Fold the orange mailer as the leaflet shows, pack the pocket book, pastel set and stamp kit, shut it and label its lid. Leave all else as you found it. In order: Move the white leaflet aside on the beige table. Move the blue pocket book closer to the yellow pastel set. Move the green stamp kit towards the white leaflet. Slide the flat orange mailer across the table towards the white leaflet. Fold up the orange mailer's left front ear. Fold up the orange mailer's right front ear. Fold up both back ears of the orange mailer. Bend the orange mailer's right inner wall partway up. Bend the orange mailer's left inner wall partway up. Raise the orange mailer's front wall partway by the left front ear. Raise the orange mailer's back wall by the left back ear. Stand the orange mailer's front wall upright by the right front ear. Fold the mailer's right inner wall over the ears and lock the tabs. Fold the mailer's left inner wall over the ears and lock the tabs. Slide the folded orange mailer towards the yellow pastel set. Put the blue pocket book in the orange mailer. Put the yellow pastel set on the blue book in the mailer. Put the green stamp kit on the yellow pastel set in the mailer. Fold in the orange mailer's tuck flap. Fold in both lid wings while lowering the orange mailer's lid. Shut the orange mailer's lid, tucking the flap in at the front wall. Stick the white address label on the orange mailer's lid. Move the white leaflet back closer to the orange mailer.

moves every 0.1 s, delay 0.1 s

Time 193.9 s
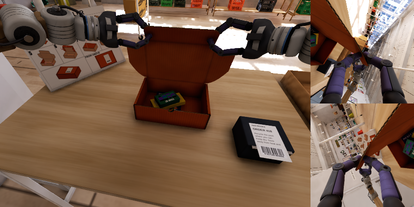C544 R541541367431521569488591461000t500492645i500509646e621526270 L492540375589521541502409541000t500508645i500492646e391522304 E509544

R499515492525493475500i500481490 L498514492532507515500
R500515494525492475500 L499515494532507515500
R500515496524493475500 L499514496531507515500
R500515497525493474500 L499514498532507516500
R501514498524493475500e497498503 L500512499532507515500
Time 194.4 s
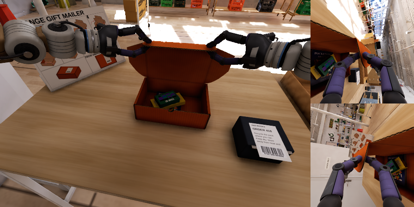C544 R540547363431520569532595505000t500493645i500508646e622526269 L492547372589520542529405485000t500507644i500493646e390522303 E509544

R501513500525492475500 L500511501532508515500
R501512501525492475500 L500509502532508515500
R501511502525493474500 L500508503532507516500
R501510503524493475500 L500507503532507515500e505504504
R502509504524493475500 L500506504532507515500t500490496i500520489
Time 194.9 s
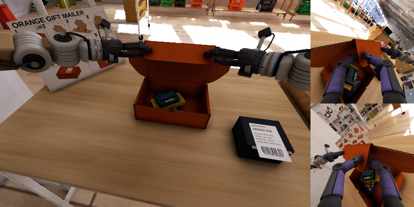C544 R540553364431520569564560547000t500493645i500509646e621525270 L492553372589521541545439434000t500507644i500492646e392522304 E509544

R502508504523493476500 L500505504530507514500
R501505502515496484500 L500502503520505509500
R501502500 L500499500508502504500
R501500499501500498500i500479488 Li500522487
R501500499
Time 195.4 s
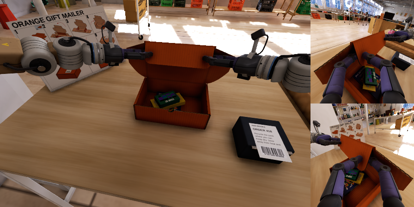C544 R541556366430520569572522566000t500493645i500509647e620525271 L492556374589520541545478413000t500507645i500491647e394523305 E509544

hold
R501500499499501500500t500509496i500483491 L500497499499499500500t500492497i500517491
R501498499495502504500t500503499i500494498 L500495499495498498500t500497499i500506497
R501496498492503507500t500499500i500501500 L500493499491498496500t500501500i500499500
R501495498490504509500t500497500i500503500 L500493499488497494500t500504500i500497500
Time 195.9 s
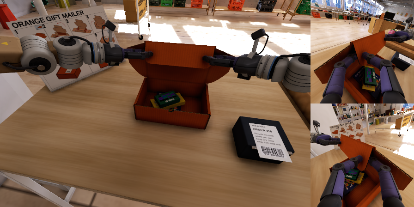C544 R541556366430520569572525565000t500493645i500510647e620525271 L492556374589521541546475415000t500507645i500490647e394523305 E509544

R501496498489504510500t500495500i500505499 L500493499487497494500t500506500i500496499
R501494497487504512500t500482501i500516499 L499493497485497493500t500519501i500485499
R502492495486504514500t500480500i500514499 L497491496483496492500t500519501i500484499
R503490494485505515500t500481500i500510500e502497497 L495491495481496492500t500512501i500489500
R506489493486504514500t500488499i500503500 L492489496482496492500t500502501i500497500
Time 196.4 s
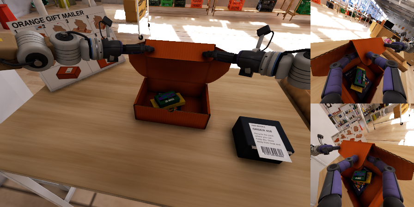C544 R542553365431521569568550553029t500477646i500522647e621525270 L492553374589520541545449427028t500523645i500478647e392523304 E509544

R516489492t500494500 L482489499
R526490492499500501500t500504501 L472491502499500500500t500498500
R533495495505496490500t500508501 L467496506508504508500
R535501498509492481500 L467502510515508515500
R536506502512488474500t500505500 L468507514521512520500
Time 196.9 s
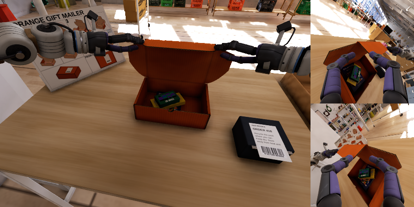C544 R551549362431522569565560546039t500470646i500525647e626523263 L482549375589523540545440434034t500525646i500475647e386522300 E509544

R535510503514486470500t500502500 L469510516524514523500
R535511504515485468500 L469511516525515525500
R531512505514486470500 L472511516524514524500
R519517516510489478500 L488517521517511517500
R503522525505492488500 L506522525509508509500
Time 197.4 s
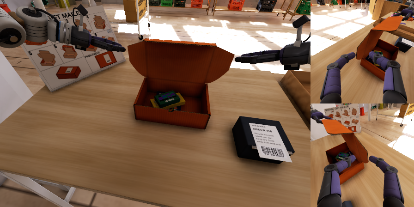C544 R571556365433544560568506573034t500475646i500525647e622517265 L464555384584544532538494408034t500525646i500475647e393517303 E509544

R487517522 L520517516
R478506511 L525506502501501501500
R474497502 L526497493
R474496501 L524496491
R483498502 L516498495
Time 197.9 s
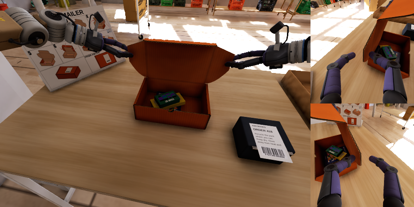C544 R564562372432547557565500576034t500475646i500525647e616518272 L474561388583547529533500406034t500525646i500475647e401520308 E509544

hold
hold
hold
hold
hold
R500498498 L499499498
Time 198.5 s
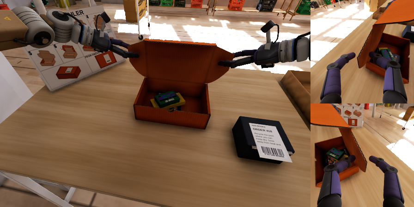C544 R560561373433547557565500576034t500475646i500525647e615518274 L478561388583547530534500406034t500525646i500475647e403519308 E509544

R500498497 L498499498
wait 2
L500498498
hold
Rt500505500i500495500 Lt500495500i500505500
hold
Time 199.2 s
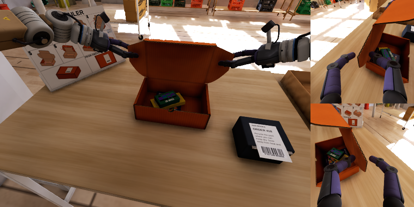C544 R560561373433547557565500576034t500475646i500525647e615518274 L477561388583547530534500406033t500525646i500475647e403519308 E509544

Rt500505500i500495500 Lt500495500i500505500
Rt500505500i500495500 Lt500495500i500505500
Rt500505500i500495500 Lt500495500i500505500
Rt500505500i500495500 Lt500495500i500505500
Rt500505500i500495500 Lt500495500i500505500
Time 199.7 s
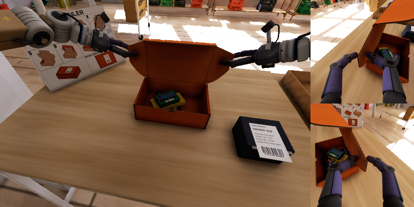C544 R560561373433547557565500576018t500483646i500517647e615518274 L477561388583547530534500406017t500517646i500483647e403519308 E509544

Rt500505500i500495500 Lt500495500i500505500
Rt500505500i500495500 Lt500495500i500505500
Rt500505500i500495500 Lt500495500i500505500
Rt500505500i500495500 Lt500495500i500505500
Rt500505500i500495500 Lt500495500i500505500
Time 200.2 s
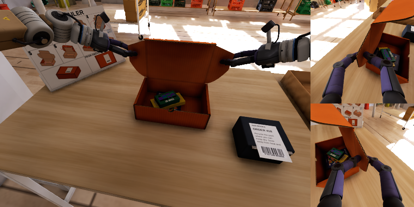C544 R560561373433547557565500576004t500490646i500511647e615518274 L477561388583547530534500406004t500510646i500489647e403519308 E509544

Rt500501499i500498499 Lt500497499i500506498
Rt500507496i500488494 Lt500490495i500516492
Rt500514492i500477487 Lt500484491i500526485
Rt500519490i500472484 Lt500482489i500528483
R499498496500504500500i500474485 L500498496500496500500t500482490i500528484
R498498491499511500500 L500498491499489500500
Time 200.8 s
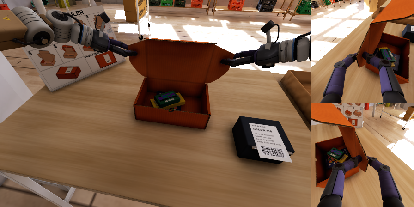C544 R559561373433547557565500576000t500493645i500508646e615518274 L478561388583547529533500406000t500507645i500492646e403519308 E509544

R496499486499517501500e508488487 L500498486499483499500e485482487
R495499485499520501500 L500499484498481499500e486484487
R494499486499520502500 L501499485498480499500e488491490
R493499488499519502500 L502499486498481499500
R491500487499519502500 L504500485498481498500
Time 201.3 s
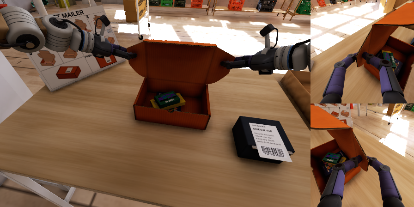C544 R558561368450547573583503556000t500493645i500508646e618513268 L478561383573547549557497418000t500506645i500491646e395512302 E509544

R488500486498520502500 L506500483498481498500e500497499
R484501485498518503500 L510501480497482498500e506498503
R477502484498516505500 L516502477496484496500
R472502487498513506500 L523502478496487495500
R469502493498509506500 L528502482496491495500
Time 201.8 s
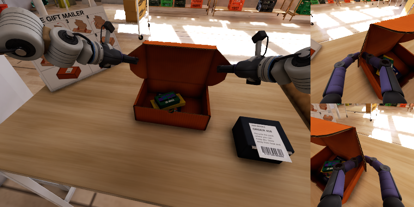C544 R552563362473547584596509526000t500494645i500508646e613507270 L481562375556547568580491441000t500506645i500492646e395509301 E509544

R472506493499506506500 L525505484497494495500
R479512487501504506500 L516511481499496494500
R484519481502501507500 L507518478500499493500i500526486
R487523479503498507500 L503523477500502491500
R491527480503495507500 L500526480501505492500
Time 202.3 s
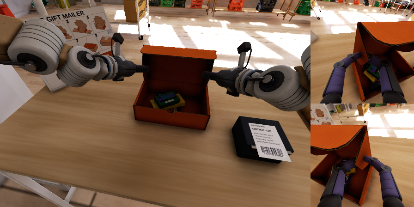C544 R543566356479543588597519514000t500493646i500510645e604507277 L488566366551543574586482452000t500507646i500491645e401510305 E509544

R495529481504492505500e530545496 L498529482502508494500
R498529484503491503500e534553491 L496529486502509496500
R500529487503491502500e526551491 L496529488502508497500
R501523491503493502500e517538493 L497523492502507497500
R500513496e508522496 L499513495
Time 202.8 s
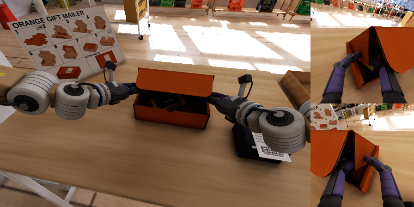C544 R542580348470536588594523523000t500493645i500510645e616527276 L485580358560536572580477445000t500507646i500491646e391528305 E509544

R499504498
hold
hold
R498500499499497501500t500514492i500477489
R498500498499496501500t500506498i500491497
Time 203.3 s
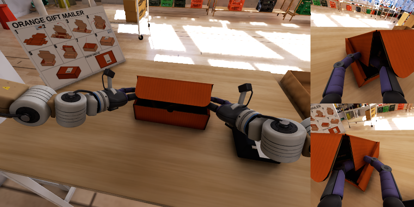C544 R542583347468534588594523525001t500493646i500510645e618532274 L485583357562534571578477442000t500507646i500491646e389532304 E509544

R499500498499496501500t500499500i500501500
R499500498499496501500t500497500i500503500
R499500498499496501500t500495500i500505500
R500499498499497500500t500481499i500516500
Rt500476500i500525500
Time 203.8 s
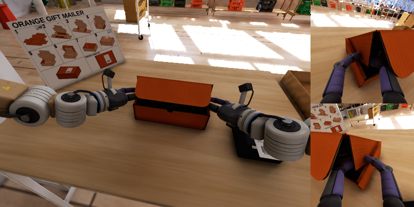C544 R542583346464535586593524529007t500490646i500514646e619531273 L485583357562534571578477442000t500507646i500491646e389532304 E509544

R500499498500498500500t500482500i500525500
R500499494500498500500i500510500
R499498488500498500500i500499500
R498497480
R498497474501498501500
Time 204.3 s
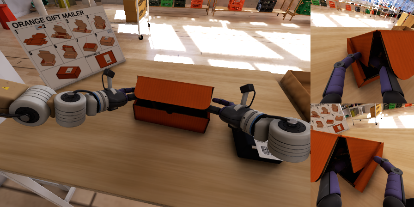C544 R542583344461536585592524532052t500468646i500536646e621531272 L485583357563534570578476442000t500507646i500491646e389532304 E509544

R498498474
R494498476501498501500e499499502
R497498479500498500500e484471513
R515496483498500498500e496462498
R532494485495501498500e517469471
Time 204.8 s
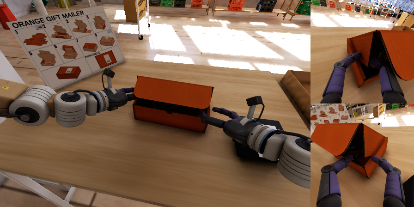C544 R540583332458535584590525535048t500467646i500532646e621530271 L485583357563534570578476442000t500507646i500491646e389532304 E509544

R526491488489506503500e512466472
R512487493485512508500e487447492
R500484498483516510500e460430507
R495483501483517511500e445427508
R495482502482519511500e442435503 Lt500481489i500526486
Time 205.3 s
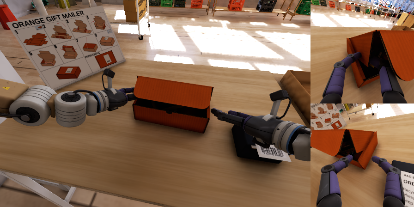C544 R548578327465547581591537518048t500467646i500532646e619508264 L485583357563534570578476442000t500507646i500492646e389532304 E509544

R495480503481521513500e450449496
R494477503478524515500e463463492
R492475503476526517500e479479492
R491474503476526517500e491492497
R488477505476526518500e490496502
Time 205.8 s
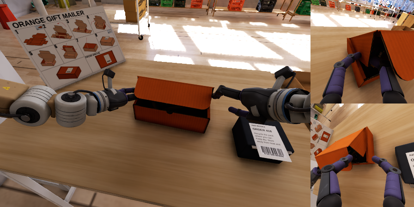C544 R546568329479567571576557469048t500468646i500532646e600485261 L485583357563534570578476442000t500507646i500491646e389532304 E509544

R482481508475526518500
R475486513476525518500
R468490518476525518500
R466494521476524518500
R465494522476525519500
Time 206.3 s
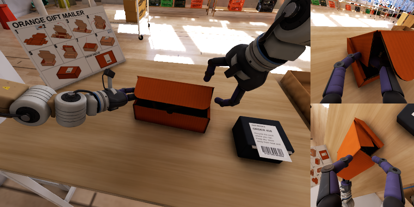C544 R536560334481587546532550420048t500468646i500532646e590484267 L485583357563534570578476442000t500507646i500491646e389532304 E509544

R465494522477525519500
R466494522477525519500
R472500518483518514500
R480510514492510507500
R490512508
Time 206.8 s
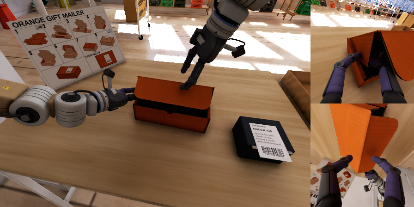C544 R518559344467592519484515402048t500468646i500532646e572494280 L485583357563534570578476442000t500507646i500492646e389532304 E509544

R497506502
hold
hold
hold
hold
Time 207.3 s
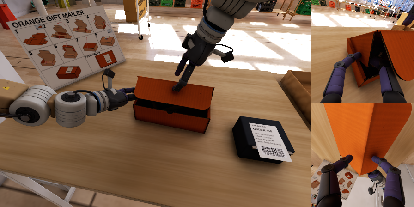C544 R515563346466592519481514403048t500468646i500532646e569497283 L485583357563534570578476442000t500507646i500491646e389532304 E509544

R502499499
hold
R502499499
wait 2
Li500525487
Lt500491496i500512495
Lt500501500i500500501
Lt500502500i500498500
Lt500504500i500495500
Lt500511500i500489500
Li500488500
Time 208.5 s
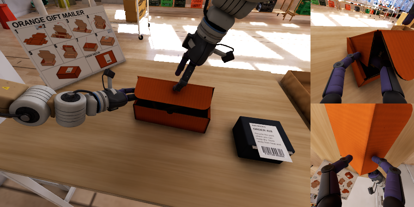C544 R515563347466592520481514403048t500468646i500532646e570497283 L485583357563534570577476441004t500510646i500489646e389532304 E509544

Ri500499501 Lt500507500i500490500
Li500498500
R501501495501501500500 L500498499500503501500
R501504488503504500500 L499498498499509501500e490500494
R501505486503505500500 L497498493499511501500i500502500
